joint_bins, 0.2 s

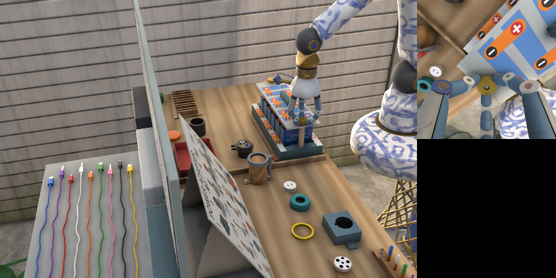R joints 0 6 1 123 0 51 164, 405 9 145, 0 0 -100, -95 -30 0, 24, tips 0 -19 146, 18 11 146, -17 9 146. Torso joints 531. Base. Camera 858 1106 838, -12 -83 -54, -98 17 -5

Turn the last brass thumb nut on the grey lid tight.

128 129 128 128 129 128 127 15 128 126 129 130 129 129 126 130 130 128 128 128 128
